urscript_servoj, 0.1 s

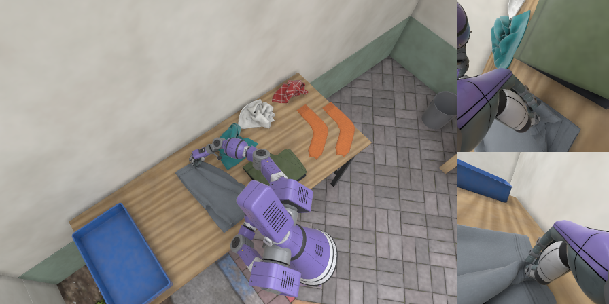R joints 70 49 -44 44 123 -43 -64, 628 -400 34, 25 30 -92, 89 30 34, 2, tips 16 41 123, 21 58 125, 4 58 125, -12 57 122. L joints 65 -23 -96 89 8 -94 38, 243 -276 35, 22 26 -94, -52 85 12, 0, tips 16 -42 122, 21 -58 125, 4 -55 124, -12 -56 122. Torso joints 426. Base. Camera 144 354 1983, 14 -41 -90, -97 -24 -5
servoj([1.2139, 0.8575, -0.7640, 0.7759, 2.1531, -0.7464, -1.1087]) # right
rq_move(249) # right
set_thumb([0.016, 0.041, 0.123]) # right
set_index([0.021, 0.058, 0.125]) # right
set_middle([0.004, 0.058, 0.125]) # right
set_ring([-0.012, 0.057, 0.122]) # right
servoj([1.1288, -0.4019, -1.6792, 1.5571, 0.1397, -1.6362, 0.6610]) # left
rq_move(255) # left
set_thumb([0.016, -0.042, 0.122]) # left
set_index([0.021, -0.058, 0.125]) # left
set_middle([0.004, -0.055, 0.124]) # left
set_ring([-0.012, -0.056, 0.122]) # left
set_torso([0.426])
set_base([0.000, 0.000, 0.0000])

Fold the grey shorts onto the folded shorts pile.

servoj([1.2072, 0.8641, -0.7612, 0.7841, 2.1564, -0.7454, -1.1080]) # right
rq_move(210) # right
set_thumb([0.014, 0.030, 0.124]) # right
set_index([0.020, 0.061, 0.125]) # right
set_middle([0.004, 0.061, 0.126]) # right
set_ring([-0.012, 0.061, 0.122]) # right
servoj([1.1021, -0.4031, -1.6605, 1.5536, 0.1114, -1.6389, 0.6319]) # left
rq_move(208) # left
set_thumb([0.014, -0.029, 0.124]) # left
set_index([0.021, -0.061, 0.125]) # left
set_middle([0.004, -0.063, 0.126]) # left
set_ring([-0.012, -0.060, 0.122]) # left
